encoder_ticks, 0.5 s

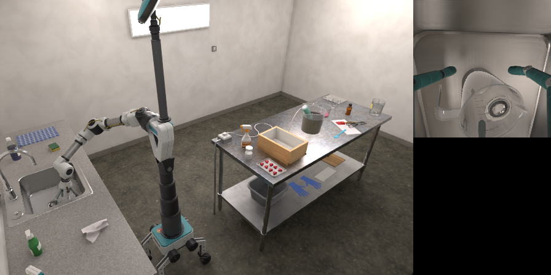R joints 72 45 -104 62 -100 48 -126, 653 -352 806, 25 -6 -97, 84 -49 25, 124, tips 0 -61 200, 53 30 200, -72 41 199. Torso joints 483. Base. Camera 658 1403 2236, -50 -69 -53, -81 59 0
2871,2564,863,2751,914,2593,612,124,0,-61,200,53,30,200,-72,41,199,483,0,0,2048

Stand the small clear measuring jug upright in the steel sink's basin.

2945,2626,869,2863,899,2667,646,123,0,-60,200,53,31,199,-72,41,199,483,0,0,2048
